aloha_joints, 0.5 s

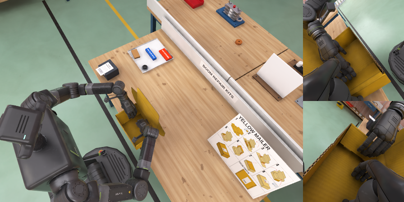R joints 39 18 -56 80 68 -64 -48, 427 3 817, 1 0 -100, 3 100 0, 57, tips 17 9 124, 21 81 125, 4 80 124, -13 82 122, -27 84 109. L joints 28 33 -37 96 70 -78 -53, 401 141 853, 0 5 -100, -6 100 5, 47, tips 15 -15 125, 21 -77 125, 4 -77 126, -12 -78 122, -27 -80 109. Torso joints 377. Base. Camera 243 -389 2060, 26 39 -89, 85 -53 1
[0.490, 0.584, -0.644, 1.678, 1.216, -1.366, -0.927, 0.49, 0.015, -0.015, 0.125, 0.021, -0.077, 0.125, 0.004, -0.077, 0.126, -0.012, -0.078, 0.122, -0.027, -0.080, 0.109, 0.681, 0.322, -0.971, 1.398, 1.180, -1.122, -0.843, 0.59, 0.017, 0.009, 0.124, 0.021, 0.081, 0.125, 0.004, 0.080, 0.124, -0.013, 0.082, 0.122, -0.027, 0.084, 0.109, 0.377, 0.000, 0.000, 0.000]

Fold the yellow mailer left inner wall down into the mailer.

[0.523, 0.575, -0.695, 1.632, 1.178, -1.403, -0.972, 0.39, 0.015, -0.023, 0.124, 0.021, -0.071, 0.125, 0.004, -0.074, 0.125, -0.012, -0.070, 0.122, -0.027, -0.072, 0.109, 0.660, 0.321, -0.976, 1.366, 1.185, -1.101, -0.881, 0.44, 0.015, 0.016, 0.124, 0.021, 0.079, 0.125, 0.004, 0.079, 0.125, -0.013, 0.082, 0.122, -0.027, 0.085, 0.109, 0.376, 0.000, 0.000, 0.000]
